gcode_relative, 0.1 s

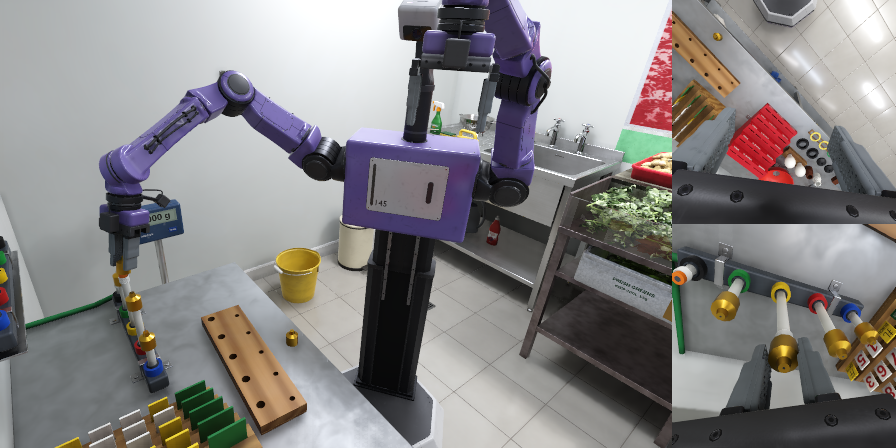R 515 -556 223, 24 -3 -97, 15 99 0, 29. L 458 73 582, 0 0 -100, 0 100 0, 94. Base. Camera 1106 77 704, -87 -23 -44, -28 96 4

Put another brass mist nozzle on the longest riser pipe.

T1 G91 G1 X0.9 Y-0.2 Z-1.5 A0.0 B0.0 C0.0 S25.0
